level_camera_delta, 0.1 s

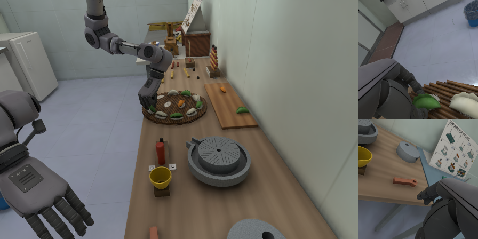R -250 375 241, 0 100 0, 88 0 -47, 96, tips 15 -12 123, 26 105 124, 5 106 125, -16 106 122, -40 102 103. L -148 445 802, 11 99 7, 75 -13 65, 7, tips 13 -30 124, 22 -61 125, 5 -43 69, -12 -41 61, -27 -39 55. Base. Camera 483, -2 54 84, 100 4 0

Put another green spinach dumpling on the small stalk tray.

R500500500 L500501500500500500501t500501500i500499500m500500500r500500501l500500500
